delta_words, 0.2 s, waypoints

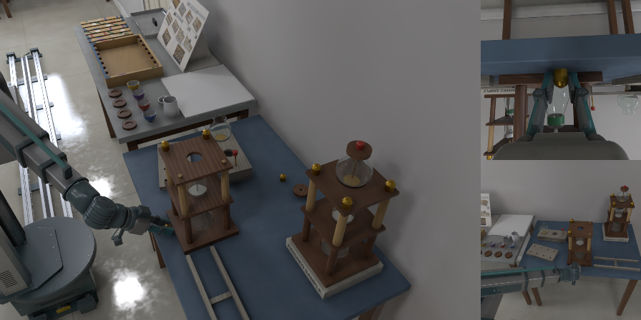R -237 990 795, 67 67 31, -42 0 91, 22. Camera 1011, 0 67 75, 100 1 0

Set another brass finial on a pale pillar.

R left 1 up 46 near 8 tipleft 1 close 9
